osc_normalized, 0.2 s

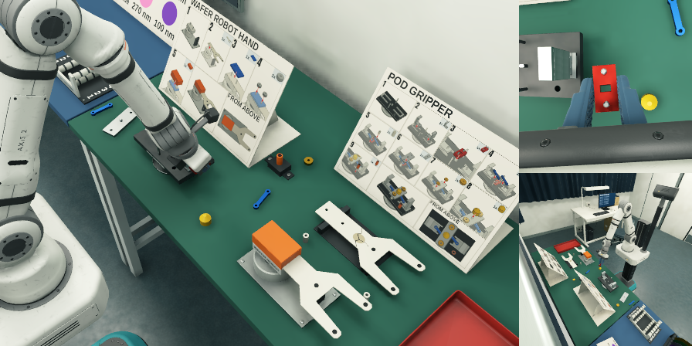R 494 21 150, 39 19 -90, 8 -98 -17, 23. Base. Camera 24 -737 1142, 42 49 -76, 75 -66 0

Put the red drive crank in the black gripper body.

[0.030, 0.218, 0.034, -0.074, 0.002, -0.016, 0.99, 0.000, 0.000, 0.000]
